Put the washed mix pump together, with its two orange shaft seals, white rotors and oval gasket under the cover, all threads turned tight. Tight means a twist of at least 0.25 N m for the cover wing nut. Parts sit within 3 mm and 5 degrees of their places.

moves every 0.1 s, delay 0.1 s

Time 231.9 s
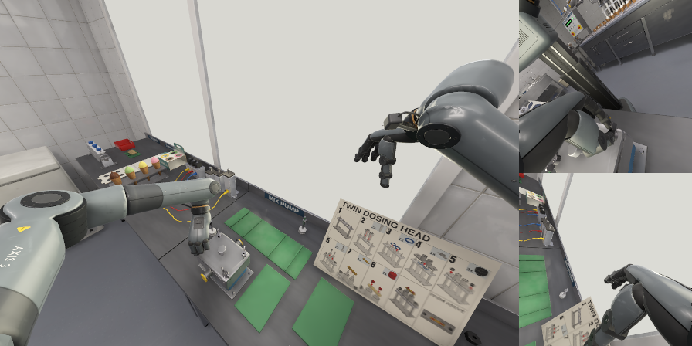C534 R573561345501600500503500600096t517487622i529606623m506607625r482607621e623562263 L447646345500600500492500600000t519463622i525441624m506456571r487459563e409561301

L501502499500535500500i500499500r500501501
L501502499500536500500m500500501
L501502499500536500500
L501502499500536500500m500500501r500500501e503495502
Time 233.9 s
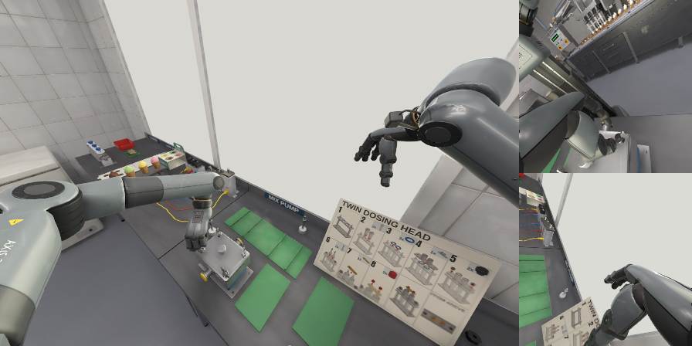C534 R573560345500600501503499600096t517487622i529606623m506607625r482607621e623562263 L447637344499600500502500600012t517473623i525434625m506456575r487460566e409556301

L500483500500474500500
L499485500500475500500
L499491500500481500500e491494494
L500498499500488500500e495496497
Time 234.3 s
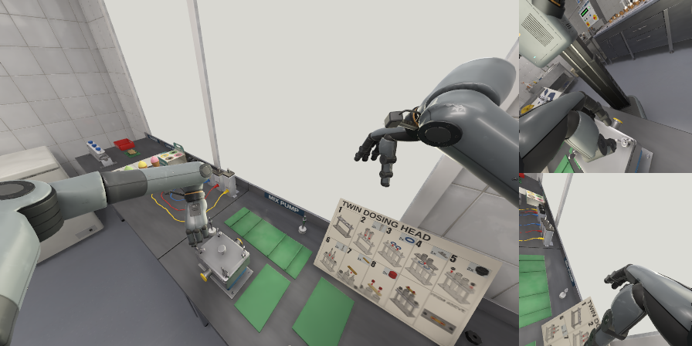C534 R573560345500600500503500600096t517487622i529606623m506607625r482607621e623562263 L447631344499600500466499594012t517473623i525434625m506456575r487460566e404553297

L501501500500494500500
hold
hold
hold
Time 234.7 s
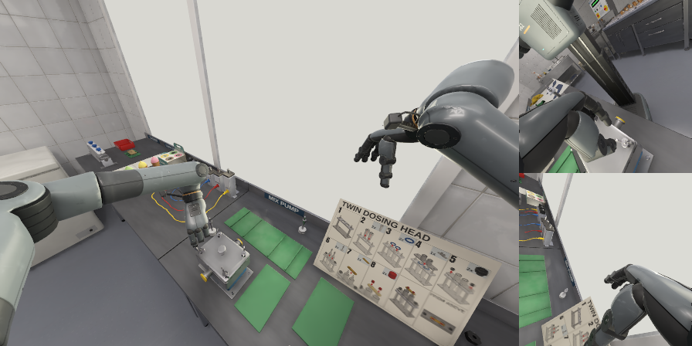C534 R573561345500600500503500600096t517487622i529606623m506607625r482607621e623562263 L447631344499600500459500591012t517473623i525434625m506456575r487460566e402553296

hold
Le497508498
Le493519495
Le493524494
Le494527493
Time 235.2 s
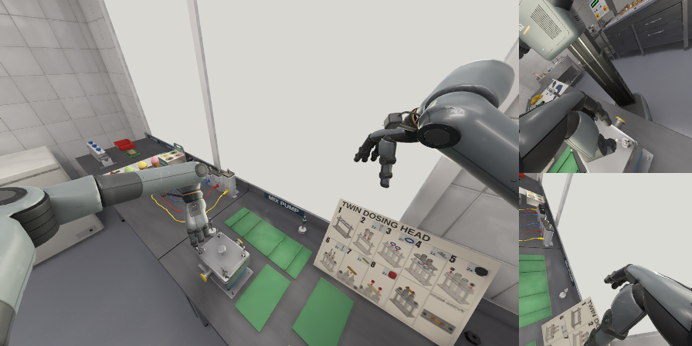C534 R573560345500600501503499600096t517487622i529606623m506607625r482607621e623562263 L447631344499600500459500591012t517473623i525434625m506456575r487460566e400559295

Le497527495
Le498526494
Le499527493
Le502527495
